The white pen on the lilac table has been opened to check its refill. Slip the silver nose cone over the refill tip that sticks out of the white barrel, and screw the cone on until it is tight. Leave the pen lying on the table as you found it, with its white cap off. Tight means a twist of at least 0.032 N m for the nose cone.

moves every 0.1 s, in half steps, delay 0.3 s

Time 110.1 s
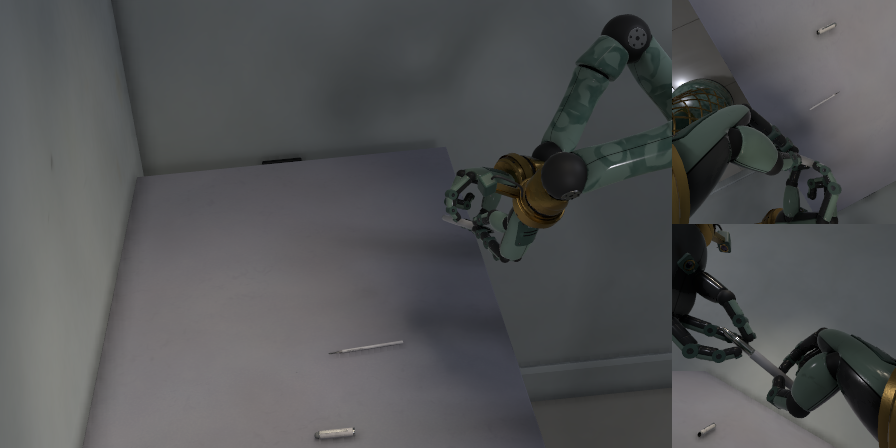C530 R530695587446556437437424487001t515528591i516546592m505538552e599654646 L538690575451524584493403524003t514469605i517458605m503448606e615649548

Lm500501500
hold
L505500497
L515494479
L527488461
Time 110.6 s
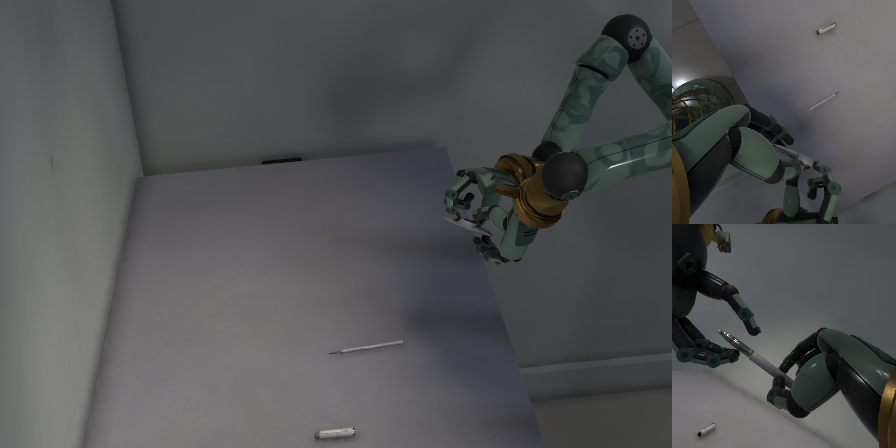C530 R530695587446556437437424487001t515528590i516546592m505538552e599654646 L538690575451524584493403524022t513478604i518444605m503443606e615649548

L530488453
L528488457
L518492475e503498495
L508498493e495500503
Le491502502
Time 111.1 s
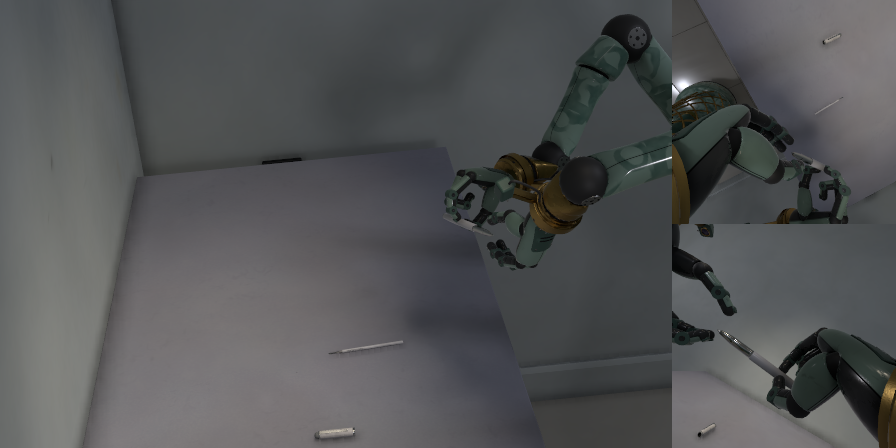C530 R530694587446556437437424486001t515528590i516546592m505538552e599654646 L543688567451524584494403524022t513478604i518444605m503443606e619647544

hold
hold
Lt499504501i499495501m500503498
Lt499513502i498485502m501514488
Lt499524501i496474500m501518474
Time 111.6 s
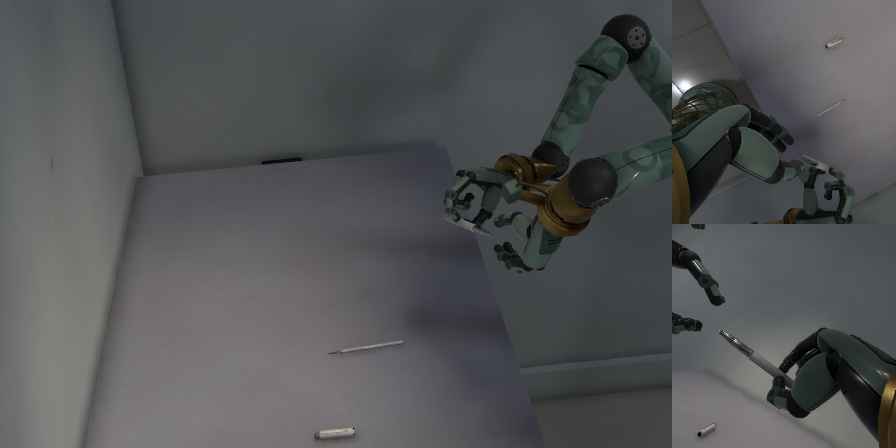C530 R530695587446556437437424487001t515528590i516546592m505538552e599654646 L544687565451524584493403524022t513478604i518444605m503443606e620646543

Lt500528498i496474497m501516465
Li497482496m501507471
Lm501502486
Lt500505499m501501495
Lm500500497
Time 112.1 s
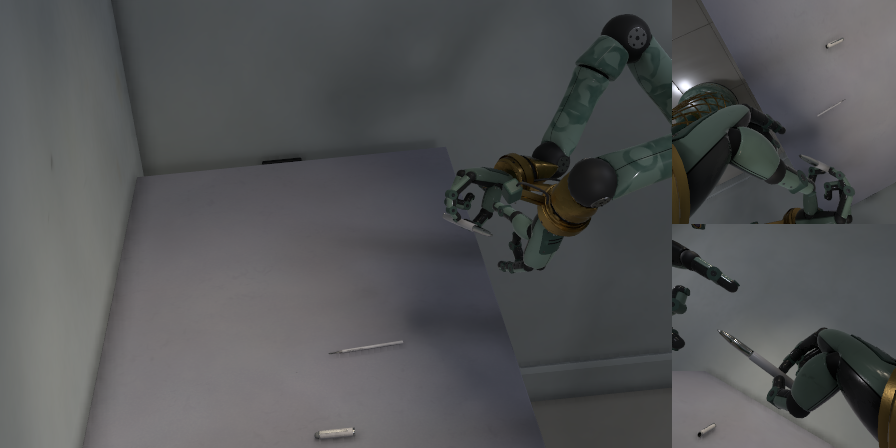C530 R530695587446556437437424487001t515528590i516546592m505538552e599654646 L544687565451524584493403524051t512503605i514416605m504463574e620646543

Lm500500497
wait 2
R502504500496502491500 L500504502499500504500t500496501i499506501
R502510502492506480500 L495510505497500505500t500491500i499514495
R502514502489510475500 L492514509494498507500t501487496i500517489
R500516502487512473500 L490514510494498509500t500486489i500513487
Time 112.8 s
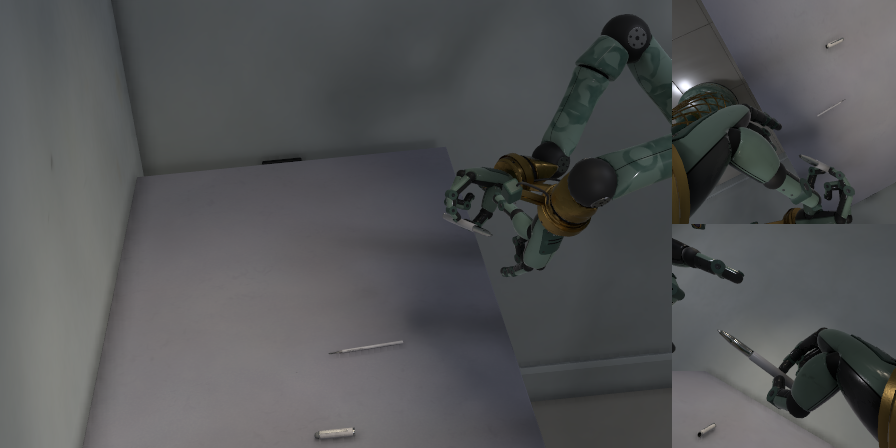C530 R530695587446556437437424487001t515528590i516546592m505538552e599654646 L544687565451524584493403524061t513511603i513411604m505464563e620646543

R500518502488512471500 L489516512496498509500t500488487i501510491
R502518502488510471500 L489518512496498511500t500490490i501510497
R502516502486510470500 L487520512493498513500t500490495i501511500
R500516502486512470500 L487520514491498512500t501490498i501505500
R500518502488512469500 L487520514494498511500t501490500i500505500
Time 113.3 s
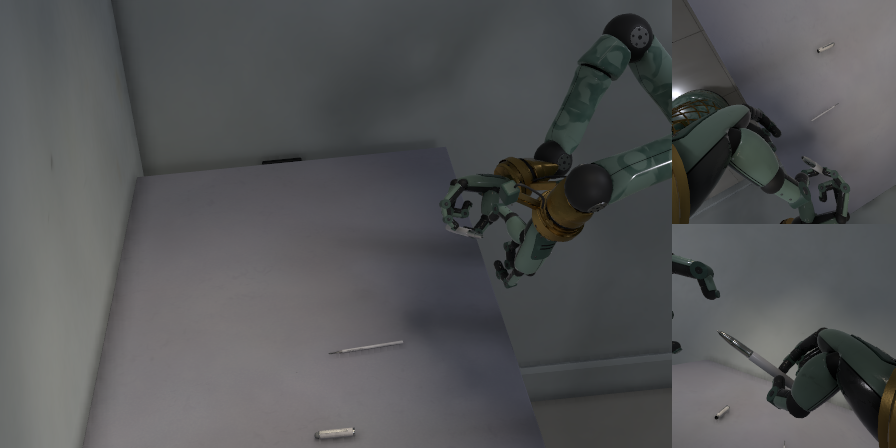C530 R530699588455561435420440500001t515528591i516546592m505538552e600653645 L541691567448524582500404528032t513493595i513432592m505464563e619646545

R502518502488510469500 L487520514494498511500t500500499i500502499m500500499
R500516502488510471500 L487520512493498513500t500498499i501507498m500500498
R499518504488512471500 L487520514493498513500t500501500i500502500m500499500
R502518502488512471500 L487520514494498511500t501498501m500500501
R502518502488512471500 L487520514494498511500t501497500m500500501
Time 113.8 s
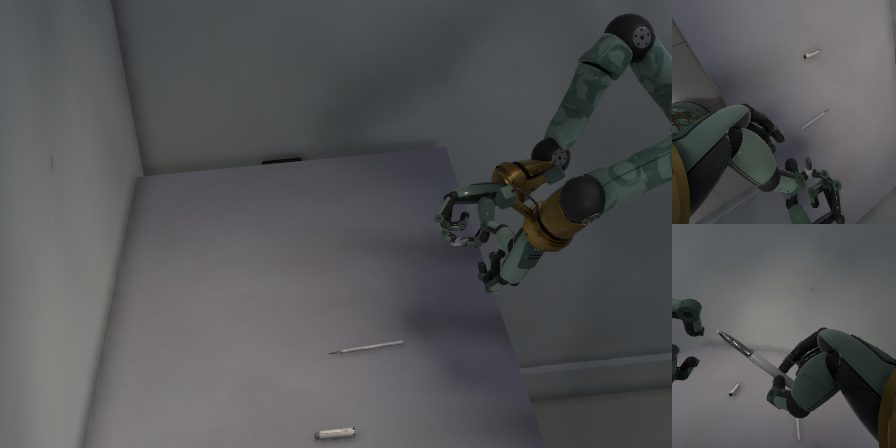C530 R530704588466564431407467515001t515528591i516545592m505538552e600653644 L536696571444523580510407535014t514480591i514442591m505464563e618647547

R499518504488512471500 L487520512493498513500t500495498i501505498m500500499
R500518502488510471500 L487518512493498513500t500498500i500499500m500499500
R500518502488510471500 L487518512494498511500i500499500m500500501
R500518502488512471500 L490518510494498509500m500500501
R501518504488512471500 L490516510494498509500
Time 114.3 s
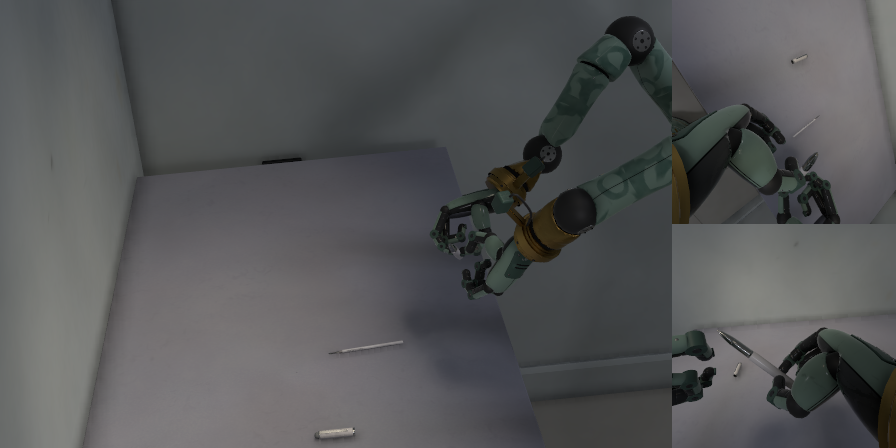C530 R529709589476563426404498528001t515528591i516545592m505538552e600653642 L532702574441522577521411541011t514478590i515445591m505464562e614649548

R502518502488512471500 L490514510496498509500
R500518502488512471500 L492514509496498509500
R500518502488510471500 L494512507496498507500
R502516502487510473500 L495510505497500505500
R502514502488510477500 L495510505497500505500
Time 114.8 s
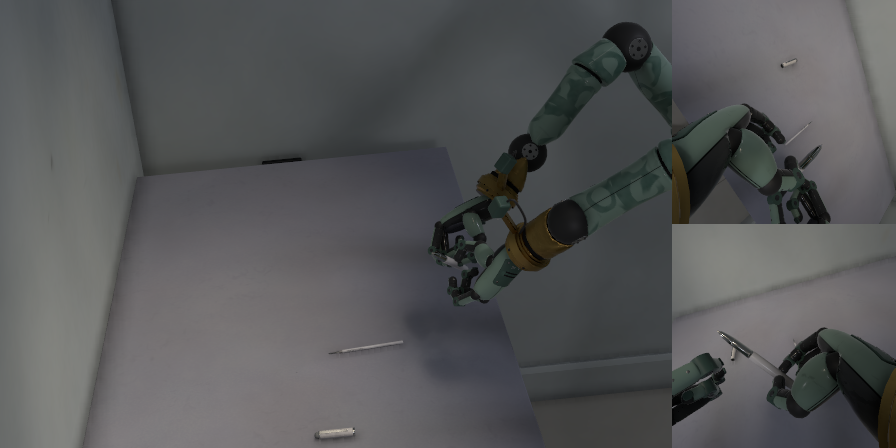C530 R529714589486559421412528537001t515528591i516545592m505538552e598655639 L528707577437520575528416546011t514477591i515445591m505463563e610651547

R502512502492508482500 L497508505497500505500
R502510502495504485500 L497506505497498505500
R502506502498502491500 L500504502
L502502500
hold
